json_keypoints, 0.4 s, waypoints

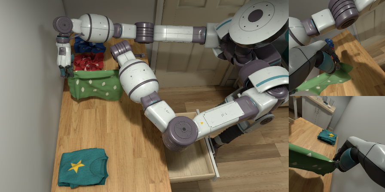R 965 -179 1097, -1 0 -100, 26 97 0, 0, tips 22 43 153, 31 61 155, 5 63 154. L 682 -182 1097, 0 0 -100, 0 100 0, 0, tips 25 -53 151, 30 -73 153, 7 -62 155. Base. Camera 801 720 2019, -17 -59 -79, -98 20 5
{"right": {"points": [965.6, -179.4, 1217.4, 962.0, -188.9, 1097.4, 967.2, -169.6, 1097.4], "thumb": [21.6, 42.6, 153.2], "index": [30.6, 61.2, 154.5], "middle": [4.8, 63.0, 154.4]}, "left": {"points": [681.9, -182.0, 1217.4, 682.0, -171.8, 1097.4, 682.0, -191.8, 1097.4], "thumb": [24.5, -52.6, 151.4], "index": [30.2, -73.0, 152.7], "middle": [7.3, -61.7, 155.0]}, "base": [0.0, 0.0, 0.000]}

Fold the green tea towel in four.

{"right": {"points": [965.4, -179.5, 1217.7, 961.8, -188.9, 1097.7, 967.0, -169.6, 1097.7], "thumb": [26.1, 78.8, 138.2], "index": [27.8, 37.0, 142.7], "middle": [6.3, 51.7, 147.9]}, "left": {"points": [681.5, -182.0, 1217.6, 681.6, -171.8, 1097.6, 681.6, -191.8, 1097.6], "thumb": [25.5, -79.5, 138.9], "index": [29.3, -58.8, 147.2], "middle": [7.1, -48.9, 148.0]}}
